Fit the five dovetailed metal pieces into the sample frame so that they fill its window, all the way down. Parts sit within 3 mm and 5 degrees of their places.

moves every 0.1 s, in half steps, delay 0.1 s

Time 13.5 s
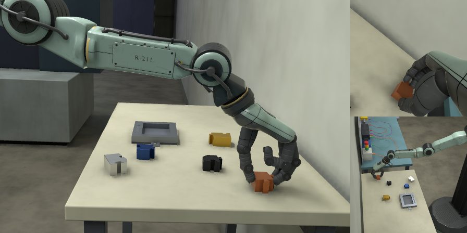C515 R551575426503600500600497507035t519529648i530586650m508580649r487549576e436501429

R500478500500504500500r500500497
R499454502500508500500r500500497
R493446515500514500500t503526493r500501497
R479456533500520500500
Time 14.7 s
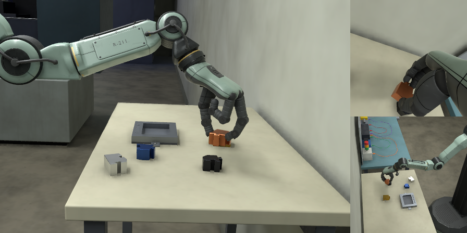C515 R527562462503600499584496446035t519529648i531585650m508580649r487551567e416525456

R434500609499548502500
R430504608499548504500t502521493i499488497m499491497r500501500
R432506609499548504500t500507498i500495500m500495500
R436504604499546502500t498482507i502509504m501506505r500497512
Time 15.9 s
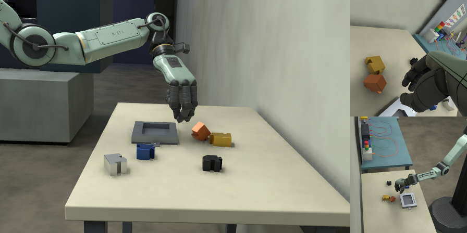C515 R508562494502600497548497412015t519539649i531573650m508573650r487548580e414519478

R505500506490486499500t500493500i500507500m500508500
R505502512482474498500t500490500i500510500m500510500
R507502517476462497500t500489500i500511500m500511500
R508504521470454497500t500488500i500511500m500511500
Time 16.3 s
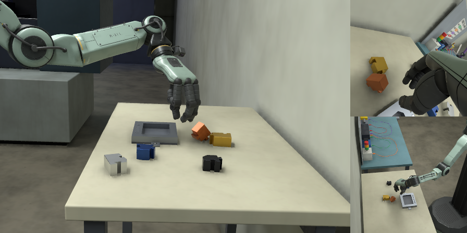C515 R509563495505599485564486424035t519530649i531583650m508583650r487548580e411521479

R510504522466450496500t500490500i500509500m500510500
R510506522464448495500i500506500
R508506521464446495500
R508506521464444495500
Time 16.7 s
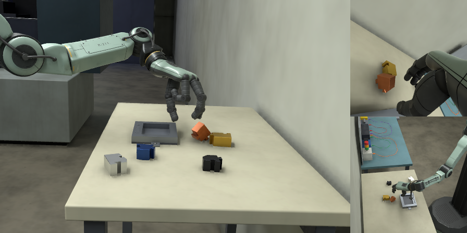C515 R512563499517591463586468461054t519520649i531592650m508593650r487548580e403527479

R508508521462444494500
R507508519462446494500
R507508519464446495500
R507506517468448496500
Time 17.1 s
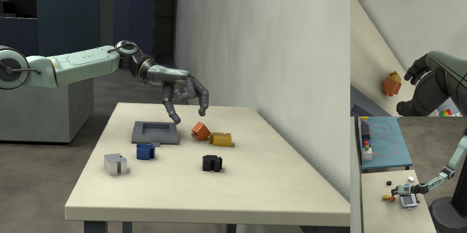C515 R515564503538578450592461509054t519520649i531593650m508593650r487548580e395535475

R507506513472454495500
R505506510477462495500
R504504508482472497500
R503502505488482498500
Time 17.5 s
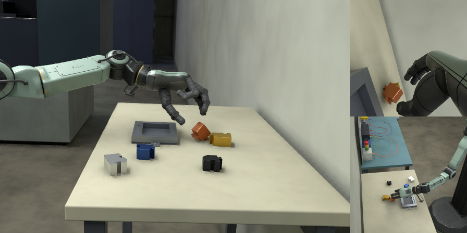C515 R516564506555567449583464542054t519520649i531593650m508593650r487548580e390539469

hold
R500502500500498500500
hold
hold
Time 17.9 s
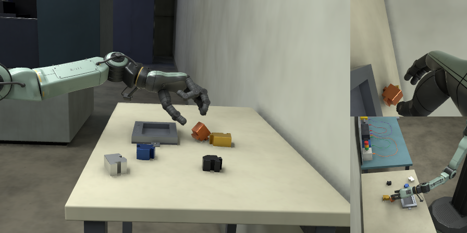C515 R517565506557565450581465546054t519520649i531593650m508593650r487548580e389540469

R506512494
R512524489
R514530488
R514530488
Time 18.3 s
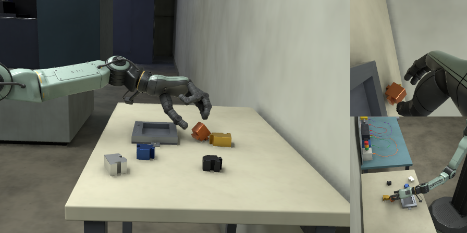C515 R519569504557565450582465546054t519520649i531593650m508593650r487548580e390539468

R512526489
R509518492500498500500
R503510497
hold
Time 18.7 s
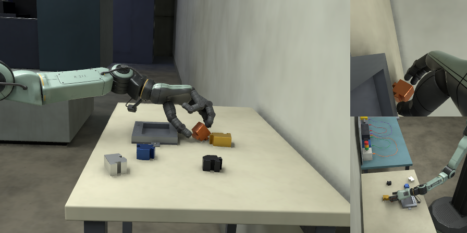C515 R521573503557565450581465546054t519520649i531593650m508593650r487548580e392539468

hold
R500500500
Rt500504500i500498500m500498500
Rt500507500i500494500m500494500
Rt500510500i500491500m500491500
Rt500511500i500489500m500489500
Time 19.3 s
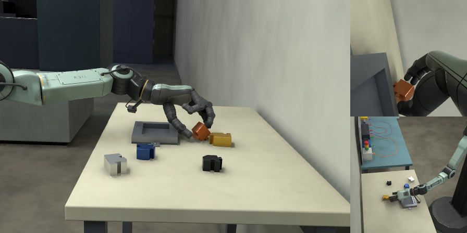C515 R521573503557565450581465546046t519524649i531589650m508590650r487548580e391539468

Rt500511500i500489500m500489500
Rt500497500i500500499m500489500
Rt501504499i499495499m500498499
Rt502515496i499490497m500496497r500501497
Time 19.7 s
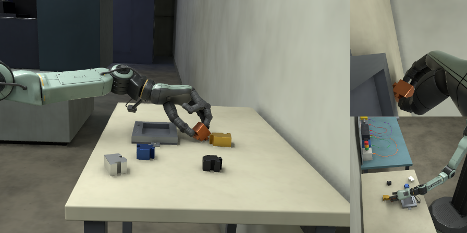C515 R521573503557565450581464546035t519528649i531585650m508578651r487548580e392539468

Rt503527493i498486497m499493496r500500496
Rt503528491i498485496m499490495
Rt503527492i498483496m499490496r500500497
R500498500m500489496r500500497
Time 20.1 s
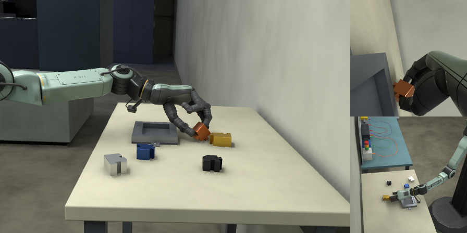C515 R521573503557565450581464546031t519532648i530584650m508579649r487548576e391539468

R500492500r500500497
R499484502506500502500r500500497
R498476506511500506500t503523494i499486497m499491497r500501497
R500476508521500513500t502523493r500501497
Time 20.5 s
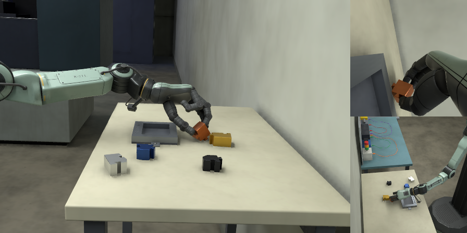C515 R521572503556568452582464545029t519532648i531581650m508578649r487548572e391539467

R503478511532500518500t502526492i498487496m499490496r500501497
R505482512541500523500
R504484514547500525500r500501498
R506486514550500528500r500502499
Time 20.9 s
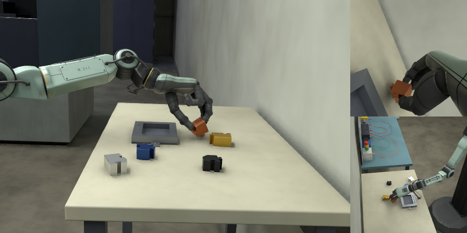C515 R521569506544585472587467537028t520532648i530581650m508578649r487550569e395538466

R507492513550500528500
R507494513550500528500
R507498513552500529500
R507500511552502529500
